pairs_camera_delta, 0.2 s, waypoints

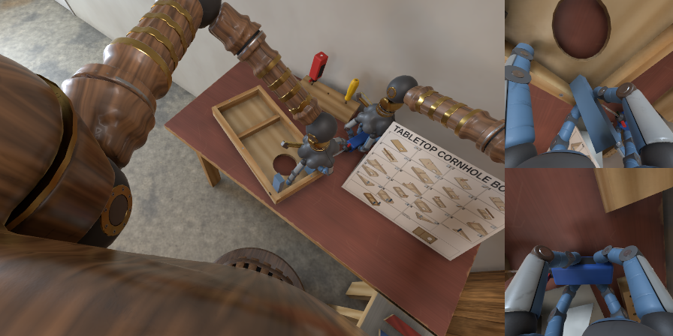R 444 -120 988, -3 42 91, 97 24 -8, 50, tips 0 -34 176, 31 -5 175, -6 35 176, -38 5 178. L 241 -21 907, 20 31 93, -55 -75 37, 31, tips 0 25 178, 128 0 171, 1 -25 178, -128 0 171. Base. Camera 876, 0 -44 -90

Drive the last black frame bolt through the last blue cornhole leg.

R: position x=+0 y=+0 z=-1 rotation rx=-0.1 ry=-0.1 rz=+0.0 grip=-15 thumb thumb_x=-3 thumb_y=+21 thumb_z=-11 index index_x=-27 index_y=+25 index_z=-17 middle middle_x=+18 middle_y=-35 middle_z=-22 ring ring_x=+35 ring_y=-24 ring_z=-21 | L: position x=+0 y=+0 z=+0 rotation rx=+0.1 ry=-0.1 rz=+0.0 grip=-15 thumb thumb_x=+0 thumb_y=-3 thumb_z=-1 index index_x=+2 index_y=+0 index_z=-1 middle middle_x=+1 middle_y=+3 middle_z=-1 ring ring_x=-2 ring_y=+0 ring_z=-1 | base forward=+0 left=+0 turn_left=+0.0
